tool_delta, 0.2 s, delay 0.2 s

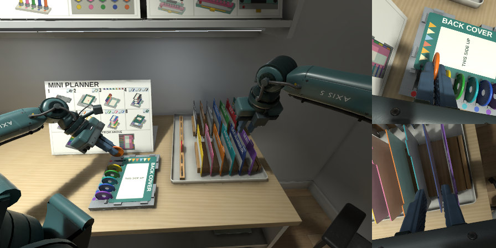R 190 304 408, -1 94 34, 100 -1 4, 23. L -251 394 403, 59 80 7, 11 1 -99, 4. Base. Head 28 35. Camera 491, 0 57 82, 100 0 0

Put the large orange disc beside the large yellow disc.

R500500500 L489506494496499505496 E499500
